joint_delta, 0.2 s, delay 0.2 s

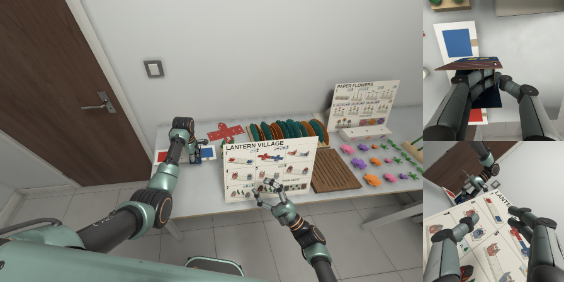R joints -18 13 85 135 -63 -92, 426 -153 185, 62 74 25, 31 -52 79, 50, tips 0 -34 146, 12 33 147, -12 33 146. L joints 30 -7 68 1 -96 10, 581 148 107, 3 -12 -99, -99 -12 -2, 0, tips 0 7 144, 12 -5 146, -12 -4 146. Torso joints 838. Base. Camera 132 7 795, 64 8 -77, 13 -99 0

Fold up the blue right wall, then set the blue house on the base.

R496499505500501499501t500500500i500499500m500499500 L495500509501497499501t500487493i500515492m500507497 B566448511
